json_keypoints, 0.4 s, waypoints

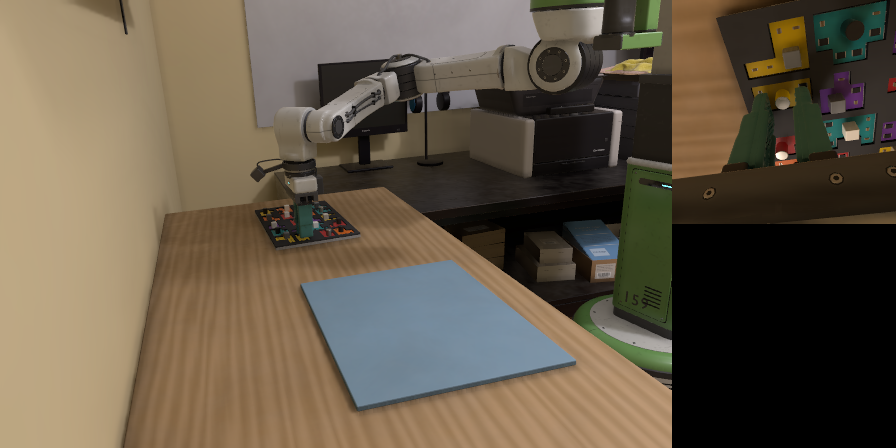R 812 -240 28, 0 0 -100, -16 -99 0, 21. Base. Camera 1226 793 404, -41 -86 -32, -89 45 -6
{"arm": {"points": [812.1, -239.9, 147.8, 815.7, -220.1, 27.8, 809.0, -260.2, 27.8]}, "base": [0.0, 0.0, 0.000]}

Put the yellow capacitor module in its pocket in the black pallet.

{"arm": {"points": [812.9, -243.2, 176.2, 819.7, -204.7, 56.1, 806.8, -282.2, 56.2]}}
